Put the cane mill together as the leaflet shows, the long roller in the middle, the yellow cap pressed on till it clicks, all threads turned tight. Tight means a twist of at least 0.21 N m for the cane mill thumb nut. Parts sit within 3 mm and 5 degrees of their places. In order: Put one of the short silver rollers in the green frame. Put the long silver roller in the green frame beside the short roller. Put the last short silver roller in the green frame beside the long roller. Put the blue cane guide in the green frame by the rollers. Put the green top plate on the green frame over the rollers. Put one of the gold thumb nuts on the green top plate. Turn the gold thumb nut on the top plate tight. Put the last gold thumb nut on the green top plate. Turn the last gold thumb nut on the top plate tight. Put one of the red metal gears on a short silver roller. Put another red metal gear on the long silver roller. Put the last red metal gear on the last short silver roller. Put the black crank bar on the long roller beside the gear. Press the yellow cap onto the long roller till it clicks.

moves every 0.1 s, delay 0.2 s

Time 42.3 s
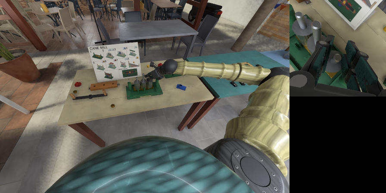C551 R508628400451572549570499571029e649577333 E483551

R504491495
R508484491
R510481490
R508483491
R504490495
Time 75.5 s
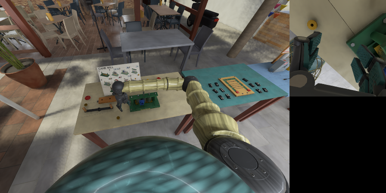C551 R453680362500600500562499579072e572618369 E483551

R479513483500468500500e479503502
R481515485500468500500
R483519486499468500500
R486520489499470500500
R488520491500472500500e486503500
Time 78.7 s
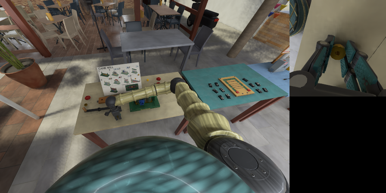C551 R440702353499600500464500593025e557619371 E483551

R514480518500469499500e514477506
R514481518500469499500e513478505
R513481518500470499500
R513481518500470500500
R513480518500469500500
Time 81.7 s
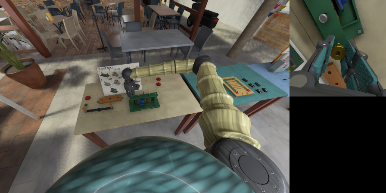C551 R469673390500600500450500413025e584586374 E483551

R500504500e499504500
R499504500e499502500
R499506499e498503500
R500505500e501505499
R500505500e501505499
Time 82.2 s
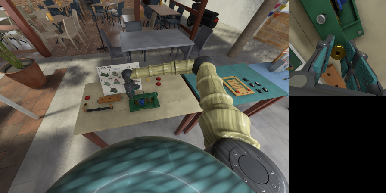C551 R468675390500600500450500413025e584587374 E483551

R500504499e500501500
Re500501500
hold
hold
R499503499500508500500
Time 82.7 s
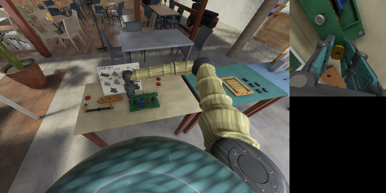C551 R469676390500600500450500413025e584589374 E483551

R499503499500518500500
R499503499500532500500
R499503499500545500500e501507499
R499503499500551500500
R500503499500552501500e502510498
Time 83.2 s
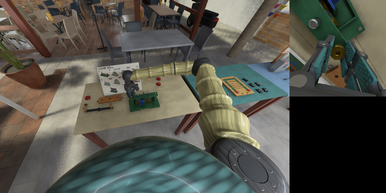C551 R469676390500600500423500436025e584590374 E483551

R500503499500552501500
R500503499500552501500e502510498
R499502499499553501500
R499502499499553501500e501511498
R499502499500552501500
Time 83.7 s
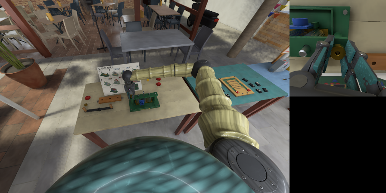C551 R469676390500600501404500527025e585594373 E483551

R500502499500552501500e501509498
R500502499500552501500
R500502499500552501500e502512497
R500502499500553501500
R500502499500553501500e502512497
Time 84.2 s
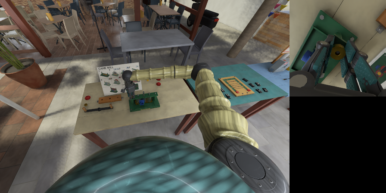C551 R469677390500600500477500597024e585598372 E483551

R500502499500552501500
R500502499500552501500e501512497
R500502499500552500500
R499502499500553501500
R499502499500552501500e501512497
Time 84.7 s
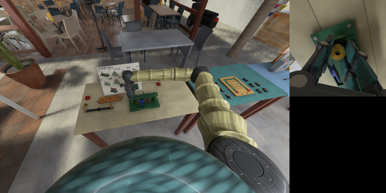C551 R469677390500600500561500580024e586603371 E483551

R499502499500552501500
R499502499500552501500e501514496
R499502499499552501500
R499502499499552501500
R499502498500552501500e501515495
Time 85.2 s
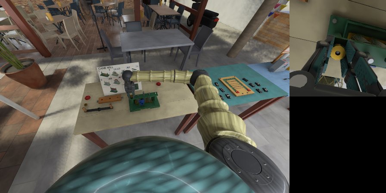C551 R469676390500600500600500495024e586609369 E483551

R499502498500552501500
R499502498500551501500
R499502499500544501500e500512496
R499502499500534501500
R499502499500519501500
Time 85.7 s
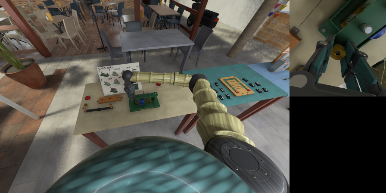C551 R469677390500600500554500416024e586615367 E483551

R499502499500506500500
hold
hold
R499500500
hold
hold
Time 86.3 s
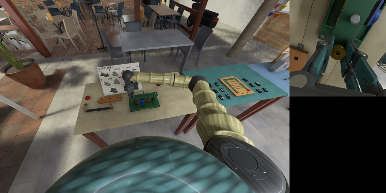C551 R469677391500600500533500406024e586616367 E483551

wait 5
R500500500500500500514
hold
hold
hold
R499500499500498500500
R499501499500492500500
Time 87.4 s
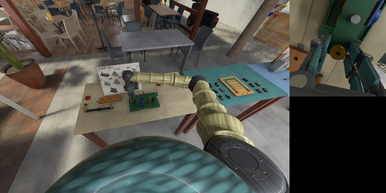C551 R469677391500600500533500406039e586616367 E483551

R499502499500482500500
R500502499500467500500
R500500499500455500500e501491503
R500499500500450500500
R500500500500449500500e500490503
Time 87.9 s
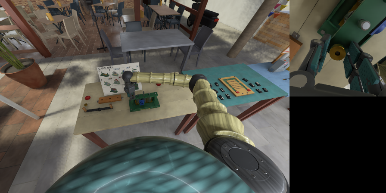C551 R469677390500600500572500430039e586613368 E483551

R499499500500449500500
R500500499500449500500e499490503
R500499500501450500500
R500500500500450500500e498490503
R500500500500449499500
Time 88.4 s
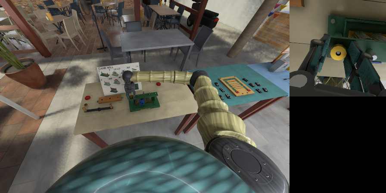C551 R469677390499600500598500519039e586607370 E483551

R500500500500449499500e499493502
R499499499500449500500
R500499500500450500500
R500499500500449500500e500491502
R500500500500449500500
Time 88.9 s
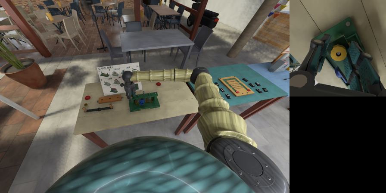C551 R468677390500600500541500591039e586601371 E483551

R499500500500449500500
R500499500500449500500e499492502
R500500499500449499500
R500500500501450499500e498492502
R499499500500449500500
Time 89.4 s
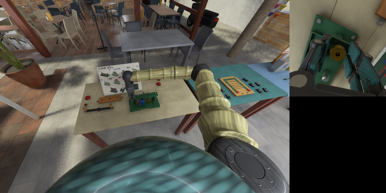C551 R469677390500600500449500586039e585597372 E483551

R499500499500449500500e499494501
R500499500500449500500
R500500500500450499500e500495501
R500499500500449499500
R500500499500449499500
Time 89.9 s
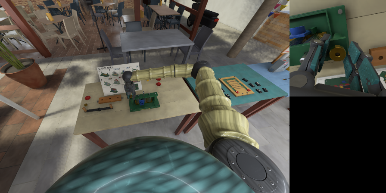C551 R468677390500600500400500508039e584593373 E483551

R500499500500451500500e499493501
R500499500500457500500
R500501500500465500461
R499500500500478500500
R499500500500490500500
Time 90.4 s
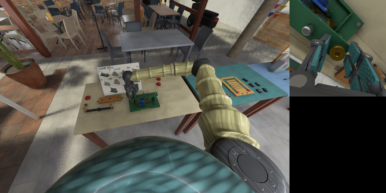C551 R469678390500600500427500431039e584589374 E483551

R500499499500496500500
hold
hold
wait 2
R500499499500509500500e502505499
R500499499500519500500
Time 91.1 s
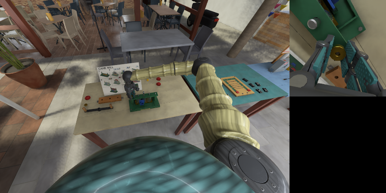C551 R469678390499600500435500424026e584589374 E483551

R500499499500533500500
R499499499500545500500e501506499
R499499499500550500500
R500499499500551501500e503508498
R500499499500552501500
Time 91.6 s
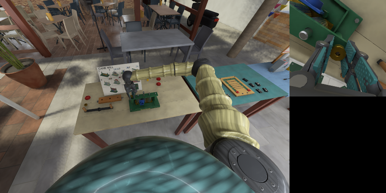C551 R469678390500600500405500470026e584591373 E483551

R500499499500552500500e503509498
R499499499500551501500
R499499499500551501500
R499499499500551501500e502508498
R499499499500551501500
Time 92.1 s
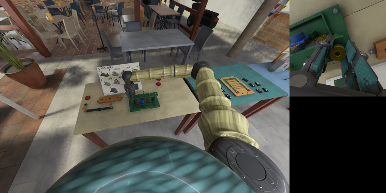C551 R469678390500600500421500561026e584595373 E483551

R500499499500551501500e504510497
R500499499500551501500
R499499499500551501500
R499499499500552501500e501509498
R499499499500552501500
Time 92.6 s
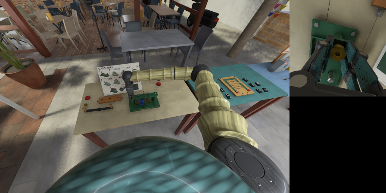C551 R469678390500600500505500600026e585600371 E483551

R499499499500552501500e502511497
R499499499500550500500
R499499499500551500500e501511497
R499499499500552501500
R499499499500552501500e502513496
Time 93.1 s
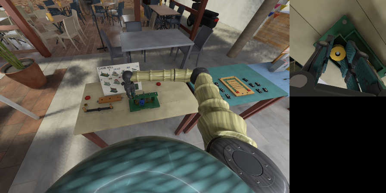C551 R469678390500600500585500553025e586605370 E483551

R499499499500551500500
R499499499500551501500e501512496
R499499499500551501500
R499499499500551500500e501513496
R499499499500550501500
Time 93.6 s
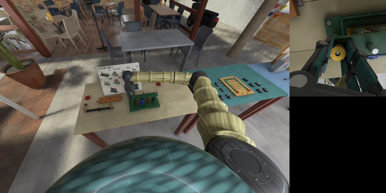C551 R469678390500600500592500460025e586611368 E483551

R499499499500545501500
R499499499500537501500
R499499499500522500500
R499499499500508500500
hold
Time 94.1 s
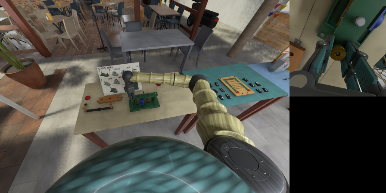C551 R469678390500600500535500406025e586615367 E483551

hold
R499499499500500500514
Re501504498
hold
hold
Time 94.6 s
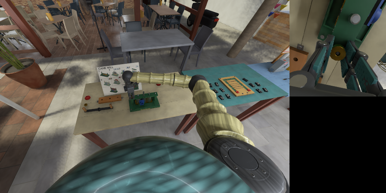C551 R468677390500600500531500405032e586616367 E483551

R500500500500496500500
R500501500500489500500
R500501499500479500500
R500500499501464500500
R500500500501453500500e501490503
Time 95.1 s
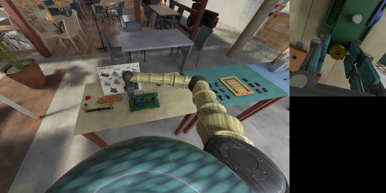C551 R468678390500600500542500409040e586615367 E483551

R500500501500450500500
R500500500500450500500e500491503
R500500500500449500500
R500500500500449499500
R500500501500449499500e499490503
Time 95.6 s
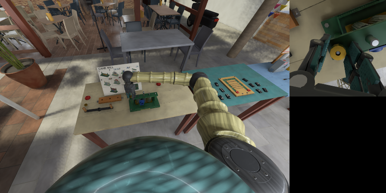C551 R468678390499600500597501474039e586609369 E483551

R499500500500450500500
R500500500500449500500e501492502
R500500500500450500500
R500500499500449500500
R500500500500449500500e500491502
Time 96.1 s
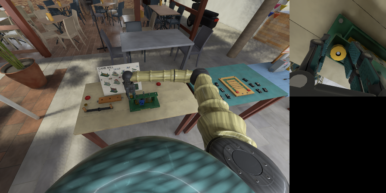C551 R469677390500600500577500564040e586603371 E483551

R500500500500449500500
R500500500500449500500e498492502
R499500500501449500500
R499500499500450499500e498493502
R500500500500449499500
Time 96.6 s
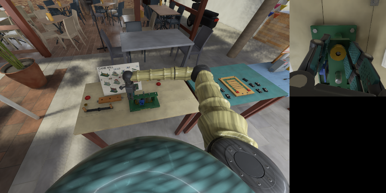C551 R469678390499600500492500600039e585598372 E483551

R500500501500449500500e500494501
R500500501500449500500
R500500499500449500500
R500500500501450500500e500494501
R500500500501449500500
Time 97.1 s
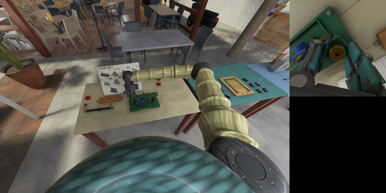C551 R468678390500600500414500550039e584594373 E483551

R500500500500449499500e499495501
R500500500500449499500
R499500500500451499500
R499500500500458500500e499494501
R500500500500468500461
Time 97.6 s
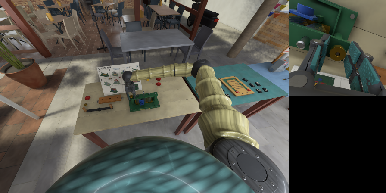C551 R469678390500600500409500459039e583590374 E483551

R501500500500481500500
R500500500500492500500
R500500500500497500500
hold
hold
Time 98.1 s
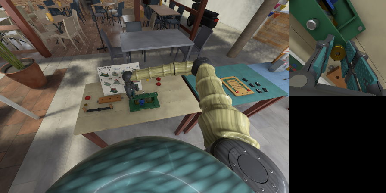C551 R469678390500600500434500425025e584589374 E483551

hold
hold
R499500499500509500500
R499500499500519500500e502506499
R500500499500532500500
R500500499500544500500
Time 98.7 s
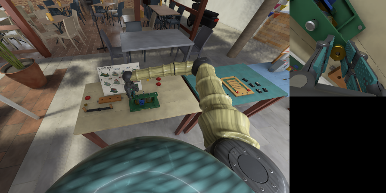C551 R469678390500600500424500434025e584590374 E483551

R500500499500550501500e501506499
R499500499500551501500
R500500499500551501500e502510498
R500500499500551501500
R500500499500551501500e502509498
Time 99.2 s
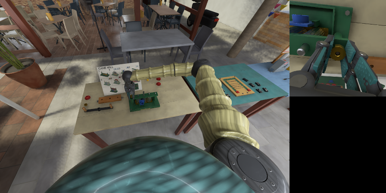C551 R469677390500600501402500518025e584592373 E483551

R499500499500551501500
R499500499500551501500e504511497
R499500499500551501500
R500500499500551501500
R500500499500551501500e504510497
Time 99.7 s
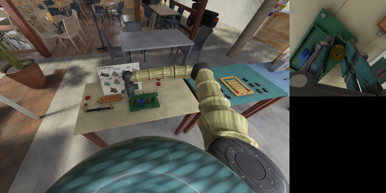C551 R469678390500600500459500591025e585597372 E483551

R499500499500550501500
R499500499500551501500
R499500499500552501500e502511497
R499500499500551501500
R499500499500551501500
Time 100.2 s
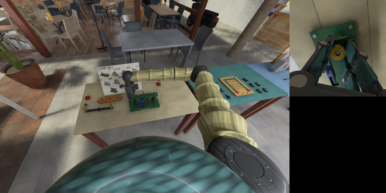C551 R469678390500600500551500586025e586602371 E483551

R499500499500552501500e501511497
R499500499500552501500
R499500499500551501500e500512497
R499500499499551501500
R499500499499551501500e501513496
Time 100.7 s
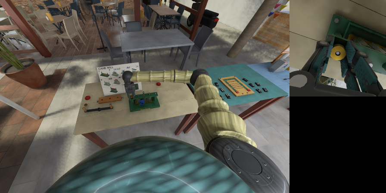C551 R469678390500600501600500507025e586607370 E483551

R499500499500551501500
R499500499500551501500e500513496
R499500499500550501500
R499500499500544501500
R499500499500536501500e500511496
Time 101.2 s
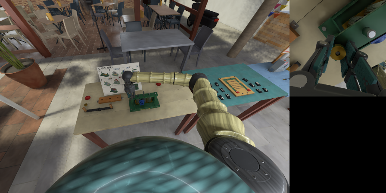C551 R469677390500600500563500422025e586613368 E483551

R499500499500523500500
hold
hold
R499500499500500500514
hold
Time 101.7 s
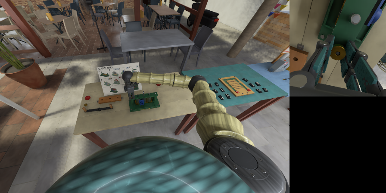C551 R469678390500600500532500405025e586616367 E483551

hold
hold
R500500500500499500500
R500500500500493500500
R500501500500485500500
R500501500500471500500
